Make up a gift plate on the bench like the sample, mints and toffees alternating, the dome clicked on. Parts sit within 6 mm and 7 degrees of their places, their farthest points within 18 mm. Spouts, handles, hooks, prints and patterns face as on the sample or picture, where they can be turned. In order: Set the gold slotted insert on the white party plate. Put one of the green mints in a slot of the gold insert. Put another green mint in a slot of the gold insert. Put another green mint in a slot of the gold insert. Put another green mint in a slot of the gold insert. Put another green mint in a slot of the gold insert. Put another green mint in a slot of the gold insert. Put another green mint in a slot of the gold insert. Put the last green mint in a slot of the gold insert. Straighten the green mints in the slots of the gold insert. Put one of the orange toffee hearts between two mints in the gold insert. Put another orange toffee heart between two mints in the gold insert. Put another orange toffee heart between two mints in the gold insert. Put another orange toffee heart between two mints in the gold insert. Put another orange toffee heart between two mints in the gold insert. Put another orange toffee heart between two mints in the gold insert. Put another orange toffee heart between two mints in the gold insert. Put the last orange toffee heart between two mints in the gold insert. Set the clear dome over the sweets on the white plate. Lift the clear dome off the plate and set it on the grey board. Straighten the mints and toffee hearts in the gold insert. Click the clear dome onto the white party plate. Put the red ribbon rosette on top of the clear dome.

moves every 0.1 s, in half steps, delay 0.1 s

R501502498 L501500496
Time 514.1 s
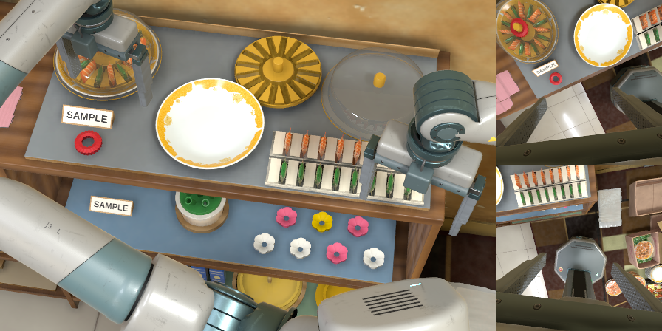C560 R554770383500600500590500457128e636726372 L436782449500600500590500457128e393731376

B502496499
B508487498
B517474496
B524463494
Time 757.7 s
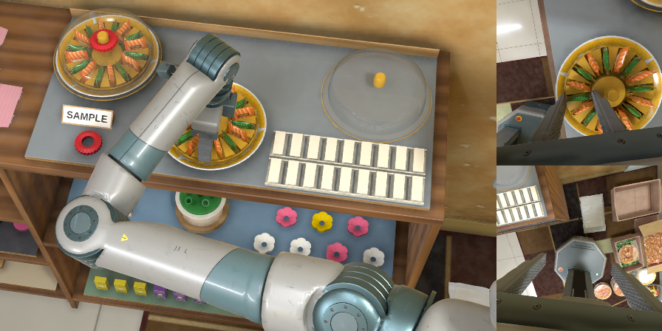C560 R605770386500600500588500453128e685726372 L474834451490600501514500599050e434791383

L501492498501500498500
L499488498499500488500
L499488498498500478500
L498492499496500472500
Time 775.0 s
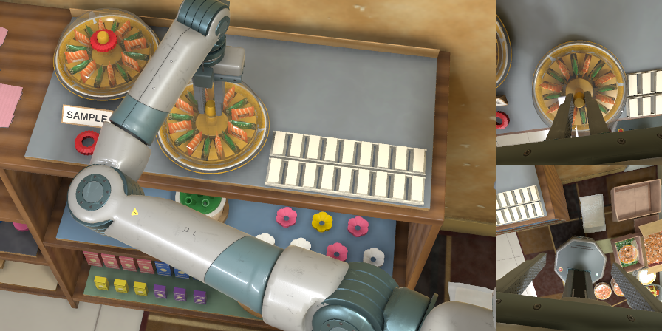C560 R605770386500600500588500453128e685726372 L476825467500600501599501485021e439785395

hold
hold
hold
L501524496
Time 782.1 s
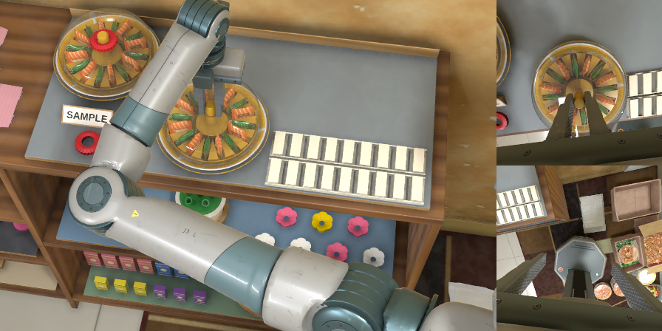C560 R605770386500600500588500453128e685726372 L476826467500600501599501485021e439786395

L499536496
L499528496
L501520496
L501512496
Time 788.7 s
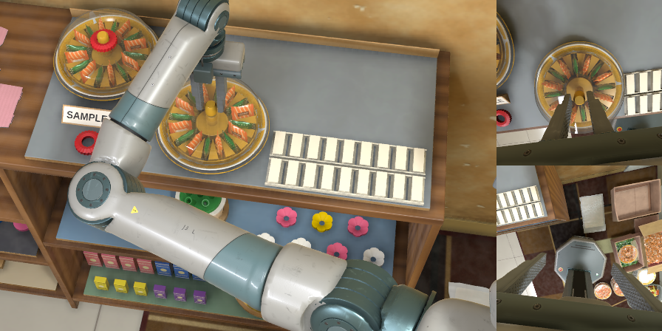C560 R605770386500600500588500453128e685726372 L476823467500600500599500485029e439785396

hold
hold
hold
hold
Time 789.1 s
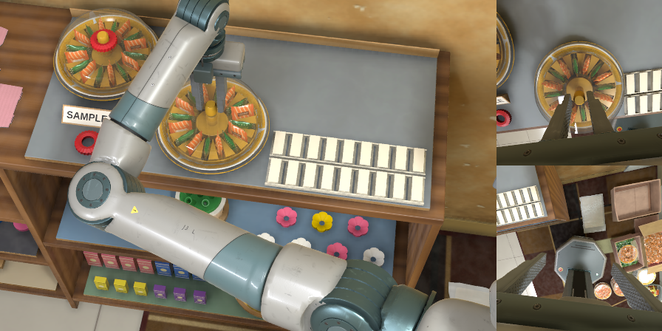C560 R605770386500600500588500453128e685726372 L476823467500600500599500485029e439785396

hold
L501474496
L497450497
L484450496
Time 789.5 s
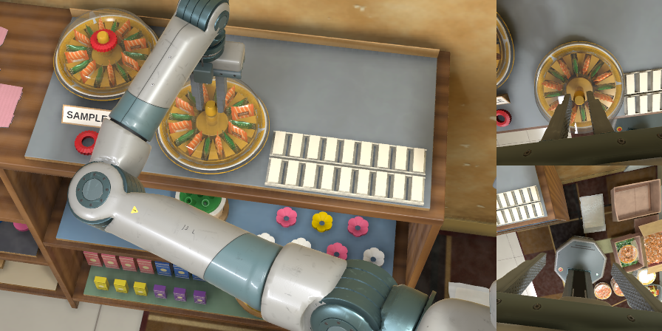C560 R604770386500600500588500453128e685726372 L476821466500600500599500485029e439784396

L465470495500500500534e497490497
L440490492e491502484
L418500490e483500469
L403502488e483500467
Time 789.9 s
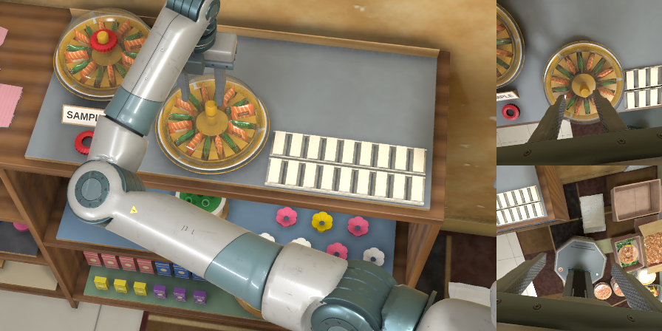C560 R605770386500600500588500453128e685726372 L470816466500600500599500485063e438784394

L386504486e478492458
L367502485e480494460
L350502482e481492462
L337504481e485494469
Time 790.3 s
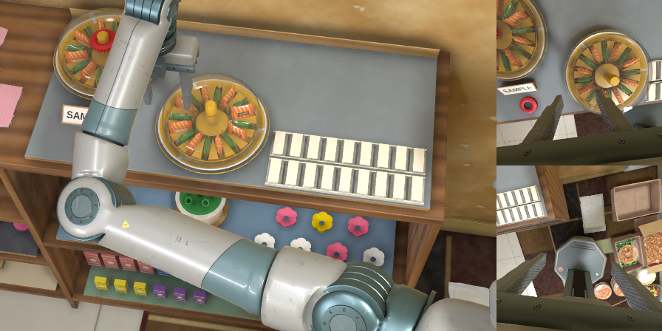C560 R605770386500600500588500453128e685726372 L450816464501600500599499485063e435784387

L337524483
L342554484
L369584485
L403600488
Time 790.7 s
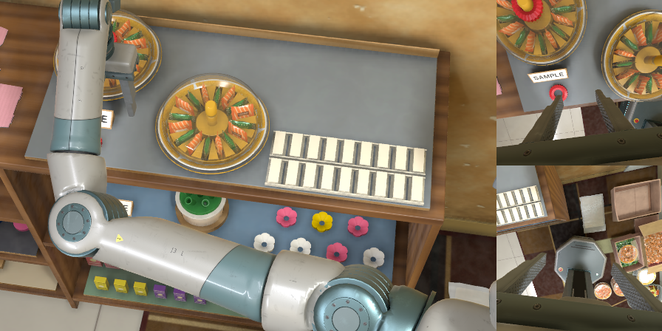C560 R605770386500600500588500453128e685726372 L424821461501600500599499485063e433785382

L443584491
hold
L493518498
hold
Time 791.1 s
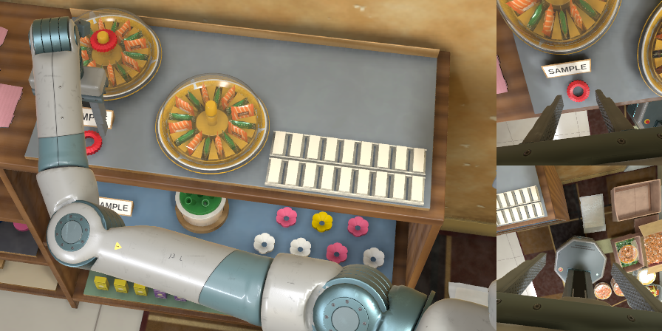C560 R604770386500600500588500453128e685726372 L414833460500600500599500485063e432788380

hold
hold
L499528498500494500500
L499552496500490500500
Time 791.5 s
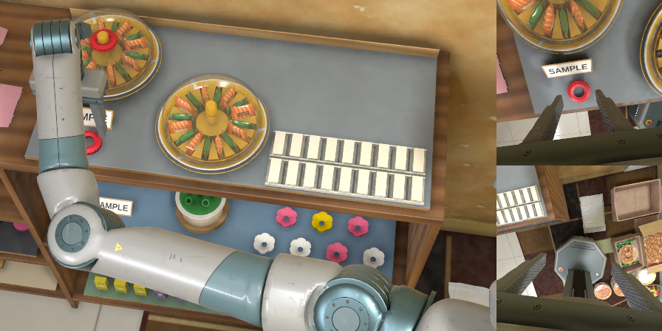C560 R605770386500600500588500453128e685726372 L414833460500600500599500485063e432788380

L499562496
L499552496
L501536498502498499500
L501522498
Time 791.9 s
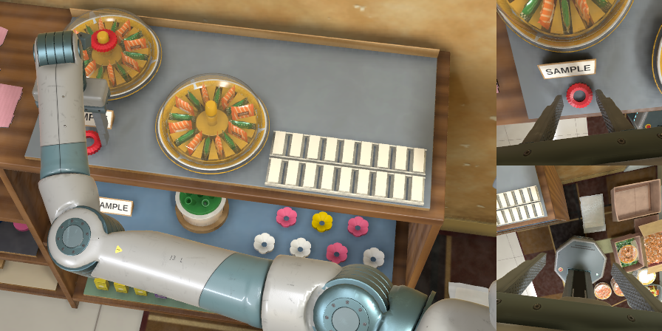C560 R604770386500600500588500453128e685726372 L414842460500600499599500489063e432791378

L501512498
L501506498
hold
hold
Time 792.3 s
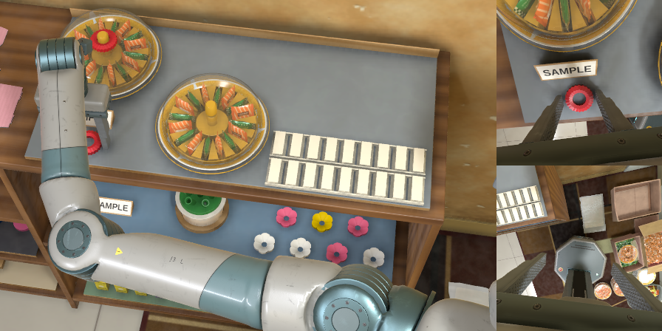C560 R605770386500600500588500453128e685726372 L414845460500600500599500490063e432792378

hold
L499500498500500500488
hold
hold
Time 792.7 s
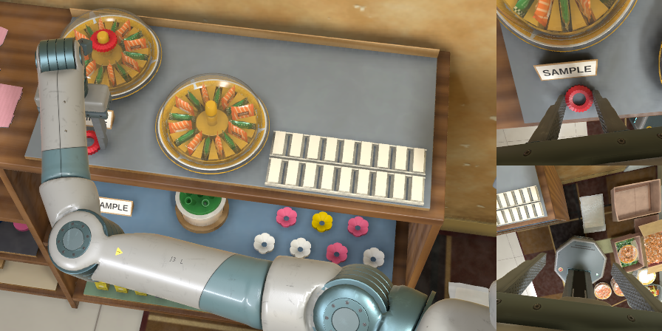C560 R605770386500600500588500453128e685726372 L414845460500600500599500490052e432792378

L501500498
hold
hold
L501490498
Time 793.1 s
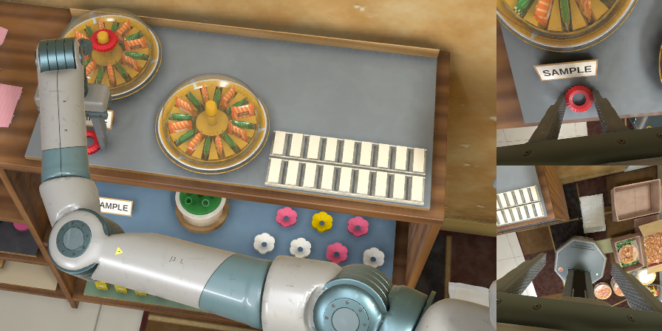C560 R605770386500600500588500453128e685726372 L414845460500600500599500490052e432792378

L501476498e500484506
L501440498e500474515
L501406498
L501378498
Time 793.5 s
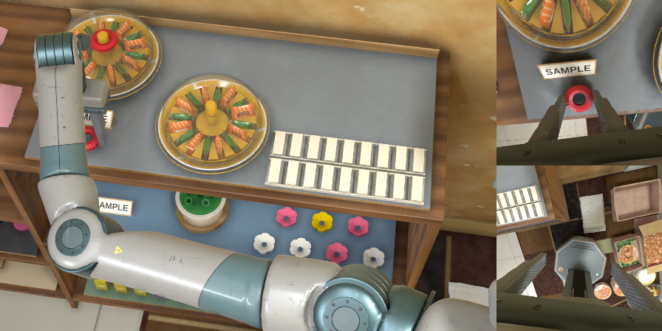C560 R604770386500600500588500453128e685726372 L414837460500600500599500490052e432789379

L503374497
L518400497
L539432499
L580458505498498501500e503480512
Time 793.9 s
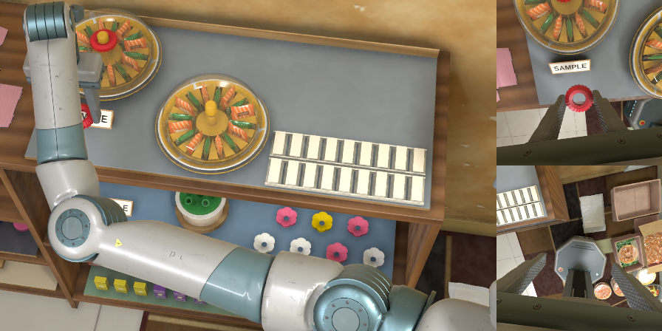C560 R605770386500600500588500453128e685726372 L416819460500600500599500490052e433785383

L619472508500496500500e501478510
L648484510500494500500
L663492512500494500500
L667498511499492498500
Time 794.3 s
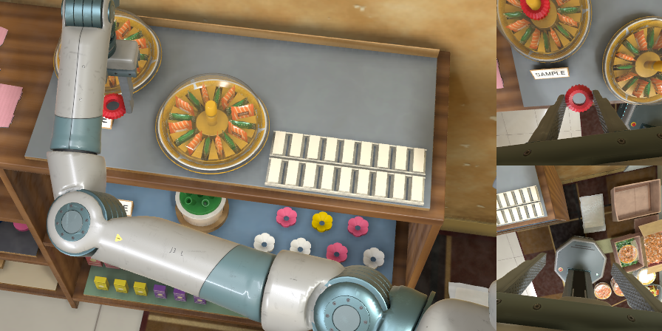C560 R605770386500600500588500453128e685726372 L437816463499600501600501493052e433783384

L667502511
L665504512499494498500
L659508512499494498500
L629510508
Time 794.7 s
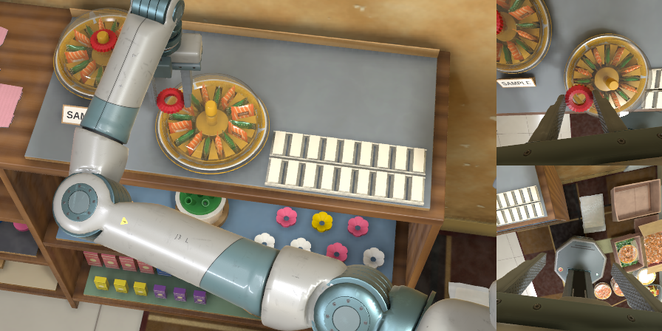C560 R605770386500600500588500453128e685726372 L464816465499600500600501496052e436779391

L592512503499496496500
L550510501
L523506500
hold
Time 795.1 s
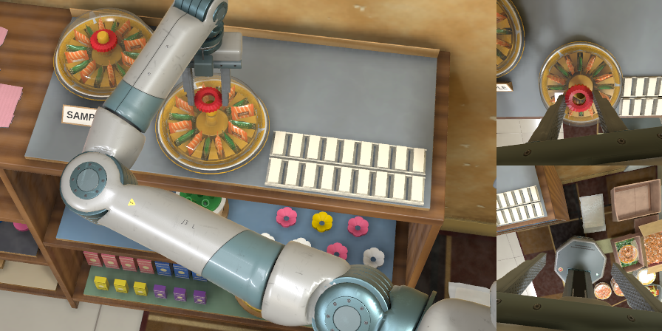C560 R605770386500600500588500453128e685726372 L476817466500600499600500498052e438776395

hold
L501500498502500499500
hold
hold
hold
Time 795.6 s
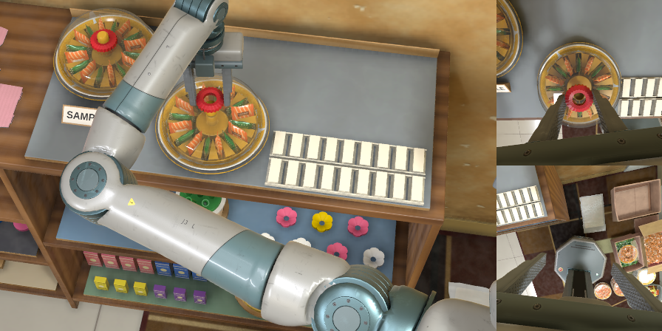C560 R605770386500600500588500453128e685726372 L476818466500600500600500498052e438776394

L501504498
L501510498
L501518496
L501524496
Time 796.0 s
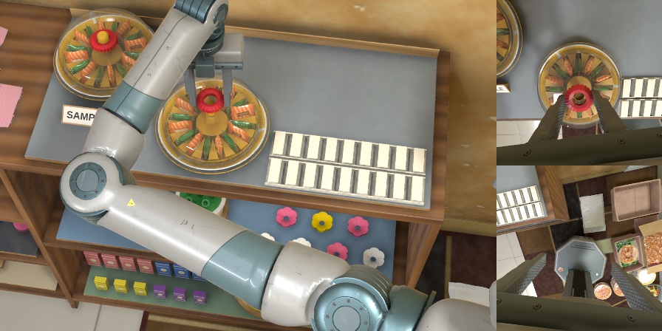C560 R605770386500600500588500453128e685726372 L476819466500600500600500498052e437776394

L501528498
L501530498
L499528498
L499522498
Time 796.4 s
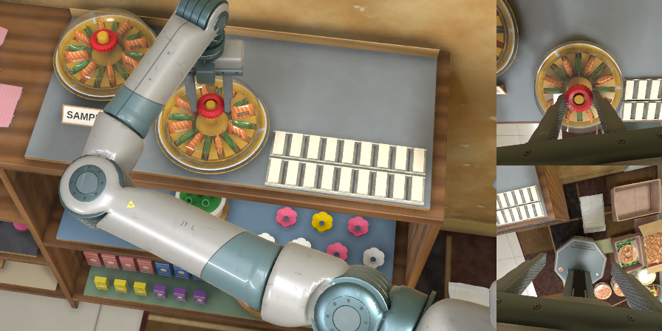C560 R605770386500600500588500453128e685726372 L476824466500600500600500498052e437778393

L501514498
L501508498
hold
L501502498500500500511
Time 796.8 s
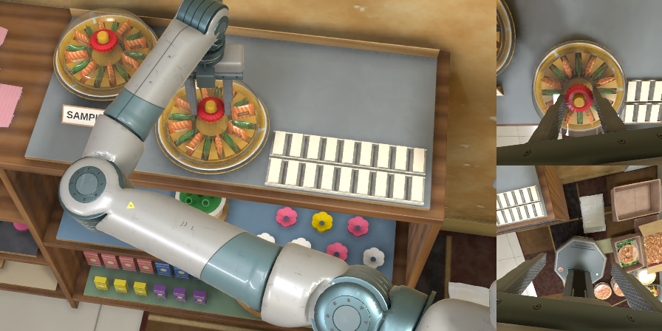C560 R605770386500600500588500453128e685726372 L476826466500600500600500498052e437778393

hold
hold
hold
L499484498
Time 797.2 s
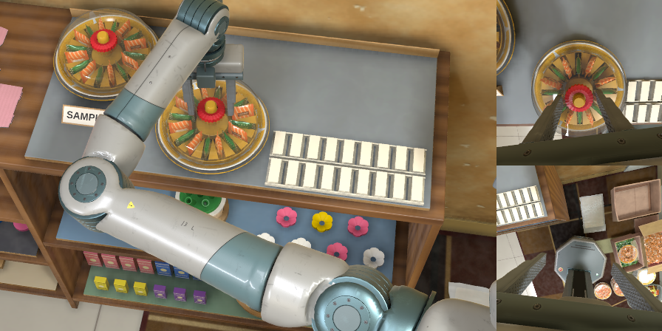C560 R605770386500600500588500453128e685726372 L476826466500600500600500498063e437778393

L499466498
L501438498
L501422496500500500540
L501430496500500500540
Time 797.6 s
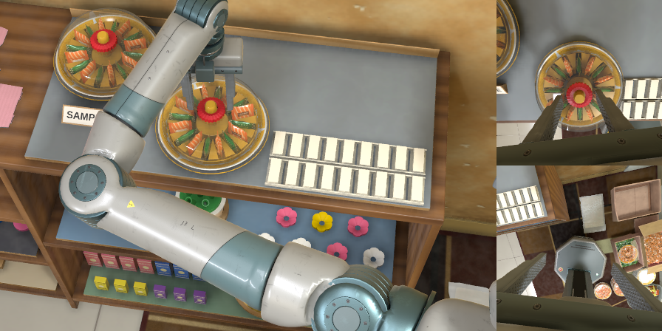C560 R604770386500600500588500453128e685726372 L476819466500600500600500498063e437777394

L498452494500500500540
L496472493500500500525
L494480493
L496480493
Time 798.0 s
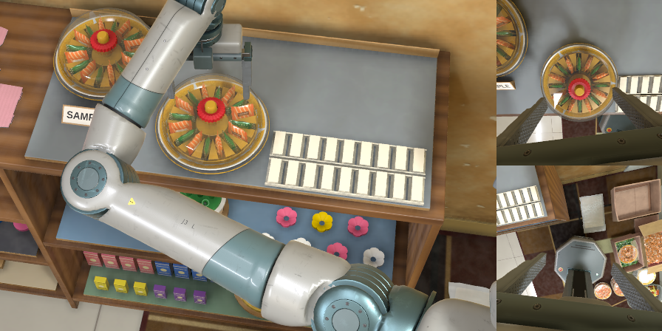C560 R605770386500600500588500453128e685726372 L475811466500600500600500498127e438775395

L496482493
L496480493
L496482493
L496480493
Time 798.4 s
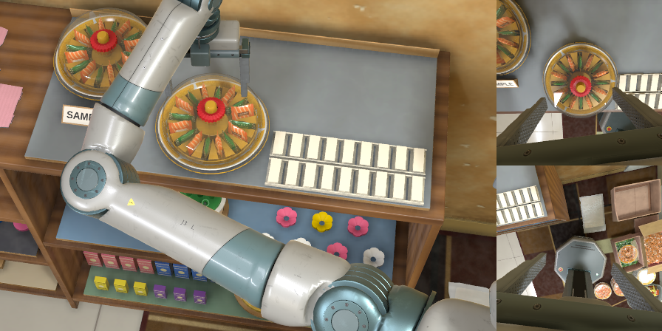C560 R605770386500600500588500453128e685726372 L474808465500600500600500498127e438775396

L496482493
L496480493
Re494496502 L496482493e501480502
L496482493e501476502
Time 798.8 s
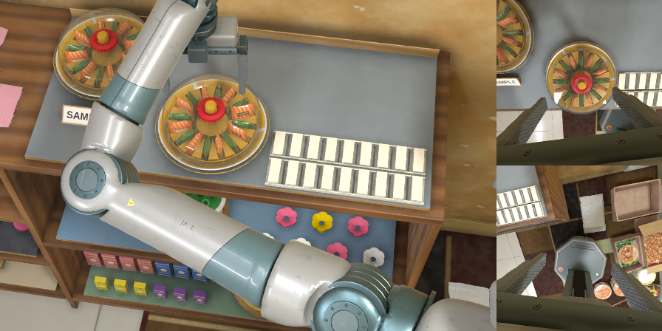C560 R605770386500600500588500453128e685726372 L474804464501600500600499498127e438774396

Re496494501 L495484491e497476497
hold
hold
hold
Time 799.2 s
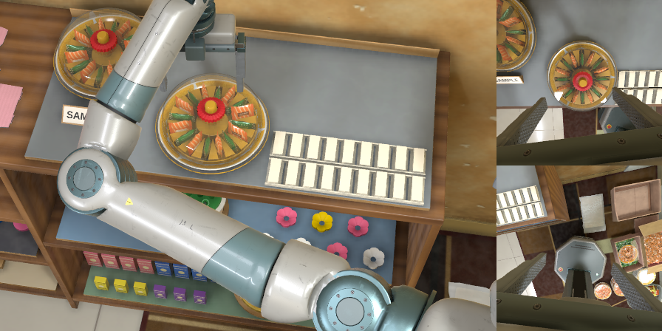C560 R605770386500600500588500453128e685726372 L473802464500600500600500498127e438772395

hold
hold
hold
hold
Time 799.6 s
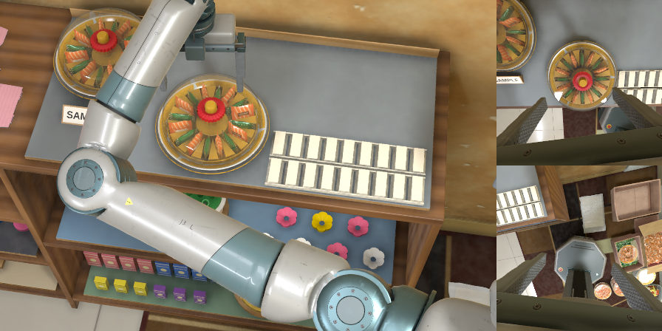C560 R605770386500600500588500453128e685726372 L473802464500600500600500498127e438772395

hold
hold
hold
hold
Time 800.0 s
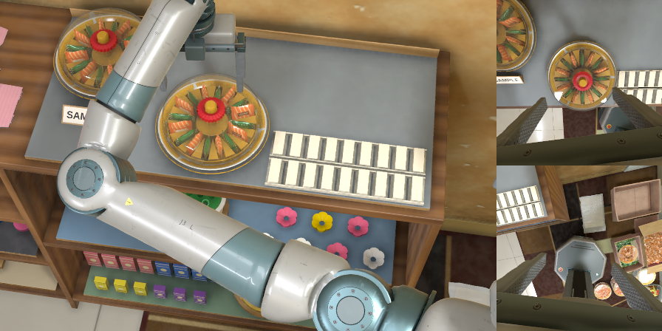C560 R605770386500600500588500453128e685726372 L473802464500600500600500498127e438772395

done
